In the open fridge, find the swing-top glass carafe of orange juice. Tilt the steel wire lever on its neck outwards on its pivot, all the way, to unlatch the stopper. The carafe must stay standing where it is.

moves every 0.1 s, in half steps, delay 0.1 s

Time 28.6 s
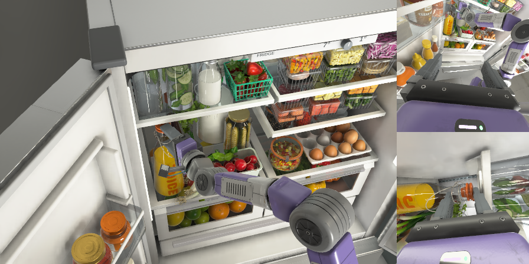C545 R476702447445512583494401510048e558665352 L482676298519543588597480489094e525666197

R500506497495500496503
R501498496
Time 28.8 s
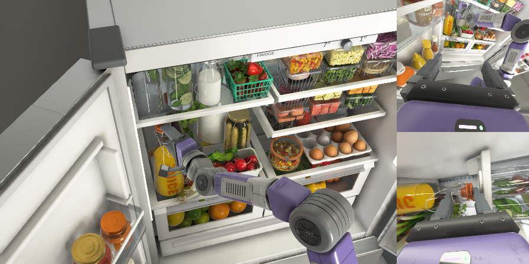C545 R476702447445512583494401510048e558665352 L482676298519543588597480489094e525666197

R504498488
R508498486
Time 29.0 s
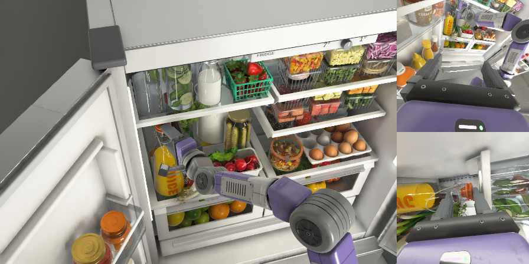C545 R476702447446513583493401511046e558665351 L482676298519543588597480489094e525666197

R507498490
hold
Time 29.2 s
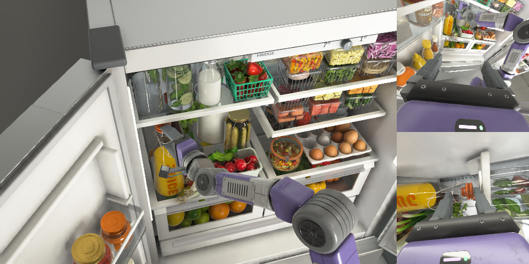C545 R476702445446514583492401512051e559664350 L482676298519543588597480489094e525666197

hold
R499500502500500500460
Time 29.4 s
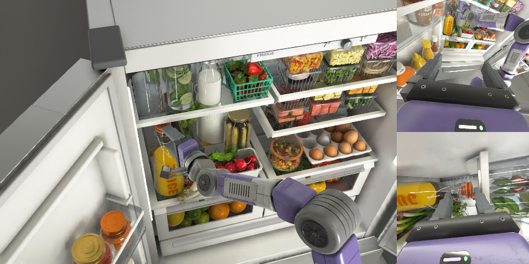C545 R477701445446514583493401512051e560664350 L482676298519543588597480489094e525666197

R500500500500500500460
R501500498500500500460
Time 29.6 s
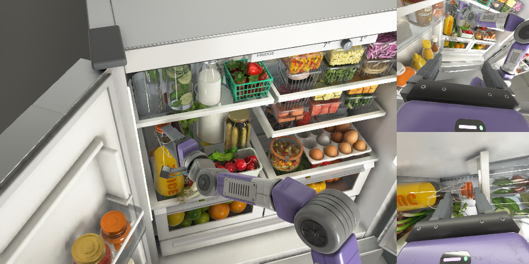C545 R477701445446514583492401512051e560664350 L482676298519543588597480489094e525666197

hold
hold
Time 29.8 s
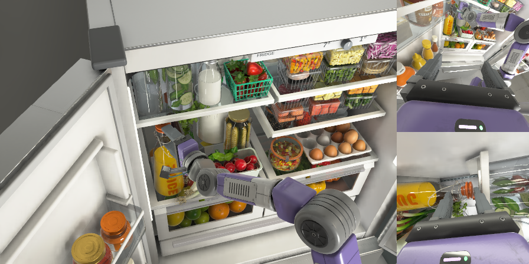C545 R477701445446514583492401512043e560664350 L482676298519543588597480489094e525666197

R499500502500500500473
hold
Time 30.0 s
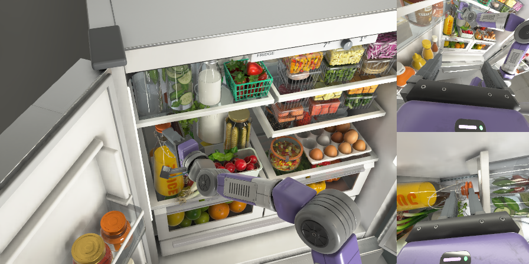C545 R477702445446514583492401512014e560664350 L482676298519543588597480489094e525666197

R498500499
R500498500
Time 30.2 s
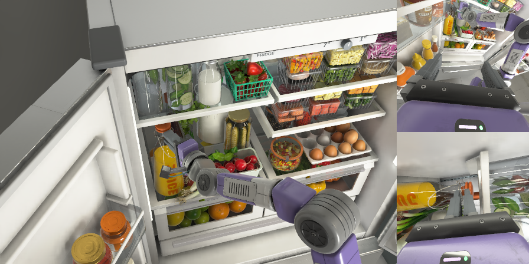C545 R477702445446514583492401512007e560664350 L482676298519543588597480489094e525666197

R500492500
R500486500
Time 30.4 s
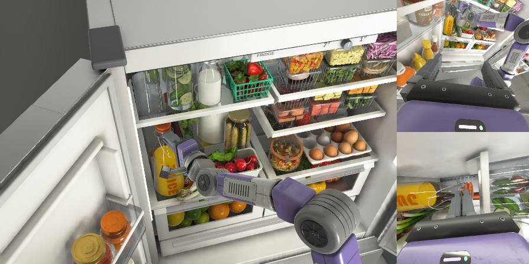C545 R477701445446514583492401512007e560663350 L482676298519543588597480489094e525666197

R499482502
R498480503
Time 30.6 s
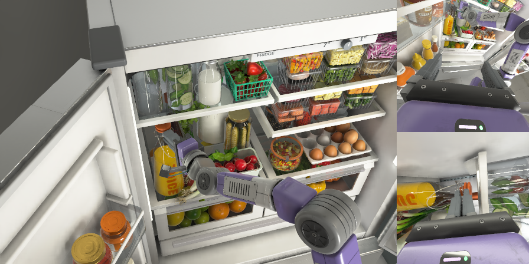C545 R477700445446514583492401512008e560663350 L482676298519543588597480489094e525666197

R496482505
R496486505
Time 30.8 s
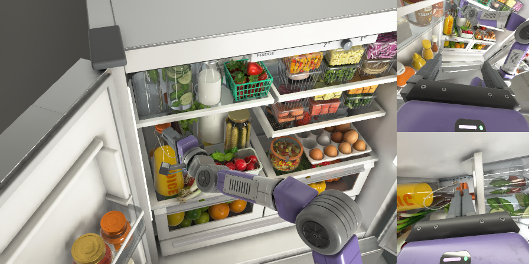C545 R476698445446514583492401512007e560663349 L482676298519543588597480489094e525666197

R498492503
R499494502
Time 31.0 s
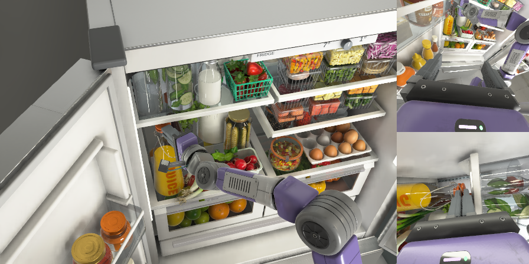C545 R476696446446514583492401512007e560663349 L482676298519543588597480489094e525666197

hold
hold
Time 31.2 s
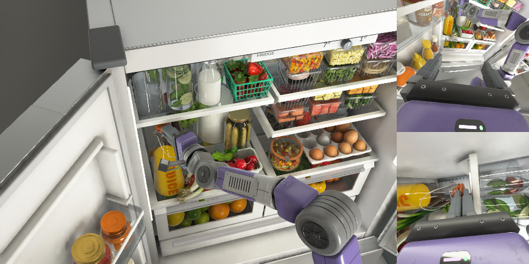C545 R476696446446514583492401512007e560663349 L482676298519543588597480489094e525666197

hold
R503502492
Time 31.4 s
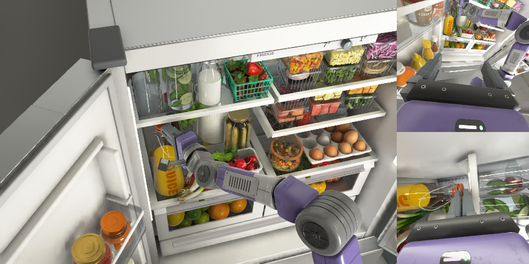C545 R476696446446514583492401512007e560663349 L482676298519543588597480489094e525666197

R510504483
R519504472
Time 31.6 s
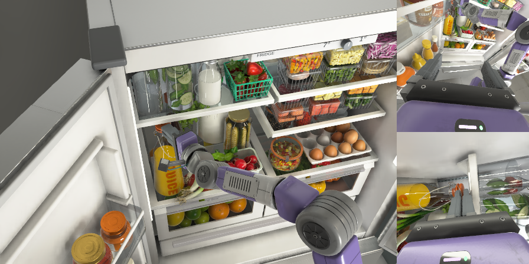C545 R476696445446514583492401512007e560663349 L482676298519543588597480489094e525666197

R526504462500500500540
R533508452500500500540
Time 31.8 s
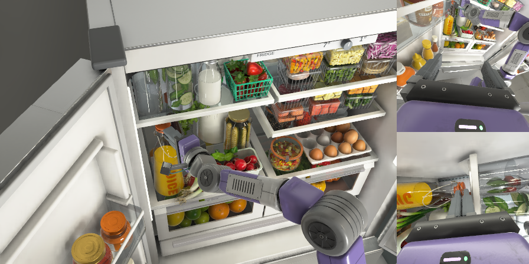C545 R479696441446514583492401512007e566661347 L482676298519543588597480489094e525666197

R541514446500500500540
R542516447500500500540
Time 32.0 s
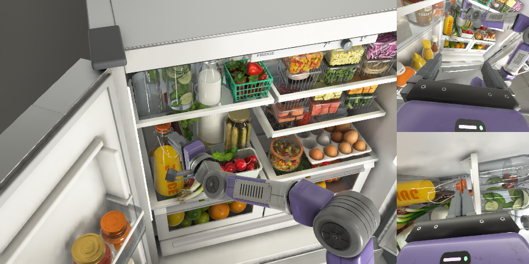C545 R483697435446514583493401512016e572659346 L482676298519543588597480489094e525666197

R540514450500500500540
R533512460500500500540
